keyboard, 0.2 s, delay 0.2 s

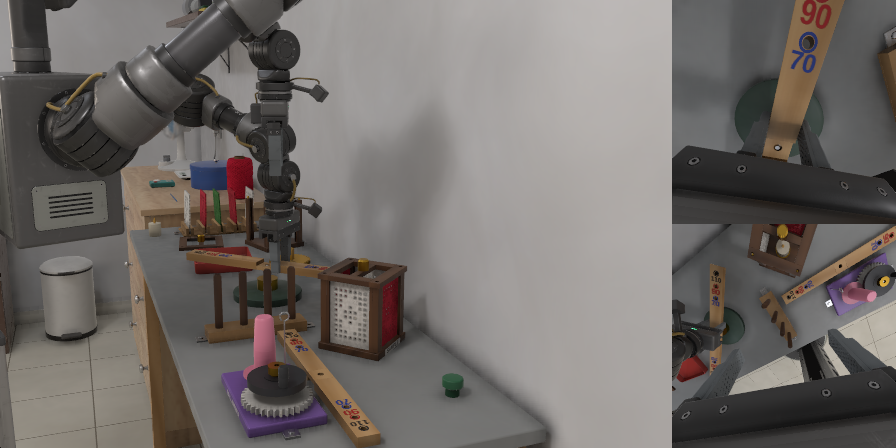R -112 193 1325, 0 100 0, 5 0 -100, 110. L -126 461 1565, 1 100 0, -42 0 -91, 35. Base. Camera 541, 0 23 97, 100 0 0

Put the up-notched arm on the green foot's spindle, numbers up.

L> a1 f8 x35
